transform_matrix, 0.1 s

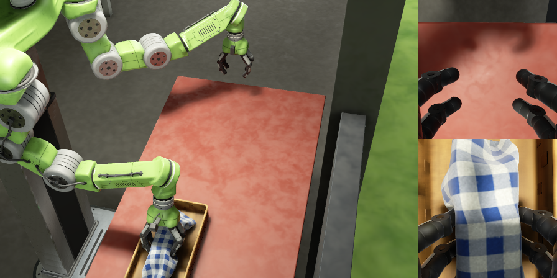R 445 -257 840, 1 -34 -94, -100 -3 -1, 53, tips 18 -33 146, 18 36 146, -18 37 146, -18 -32 146. L 475 508 910, 0 0 -100, 100 0 0, 60, tips 18 38 147, 18 -38 147, -18 -37 147, -18 38 147. Base. Camera 885 -1092 2241, -22 66 -72, 96 27 -4
right matrix: 0.023 -1.000 0.015 0.445 -0.940 -0.027 -0.340 -0.257 0.341 -0.006 -0.940 0.840; gripper: 0.053; thumb: 0.018 -0.033 0.146; index: 0.018 0.036 0.146; middle: -0.018 0.037 0.146; ring: -0.018 -0.032 0.146
left matrix: -0.003 1.000 0.001 0.475 1.000 0.003 0.000 0.508 0.000 0.001 -1.000 0.910; gripper: 0.060; thumb: 0.018 0.038 0.147; index: 0.018 -0.038 0.147; middle: -0.018 -0.037 0.147; ring: -0.018 0.038 0.147
base: 0.000 0.000 0.000

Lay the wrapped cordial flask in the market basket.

right matrix: 0.023 -1.000 0.015 0.453 -0.940 -0.027 -0.340 -0.256 0.341 -0.006 -0.940 0.825; gripper: 0.039; thumb: 0.018 -0.006 0.138; index: 0.018 -0.003 0.133; middle: -0.018 -0.002 0.133; ring: -0.018 0.006 0.131
left gripper: 0.061; middle: -0.018 -0.038 0.147
